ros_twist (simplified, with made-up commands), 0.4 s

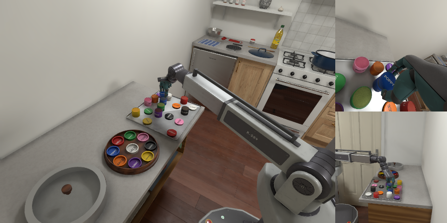R 612 -586 955, 0 1 -100, 46 -89 -1, 47, tips 15 14 122, 24 76 123, 6 76 123, -8 29 65, -17 31 57. Camera 508 419 1565, 5 -80 -60, -99 -13 9

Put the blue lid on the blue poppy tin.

twist: {linear: {x: 0.001, y: -0.012, z: -0.039}, angular: {x: 0.00, y: 0.00, z: -0.05}}
gripper: {position: 0.032}
thumb: {thumb_x: 0.000, thumb_y: 0.000, thumb_z: 0.000}
index: {index_x: 0.000, index_y: 0.000, index_z: 0.000}
middle: {middle_x: 0.000, middle_y: 0.000, middle_z: 0.000}
ring: {ring_x: 0.000, ring_y: 0.000, ring_z: 0.000}
little: {little_x: 0.000, little_y: 0.000, little_z: 0.000}
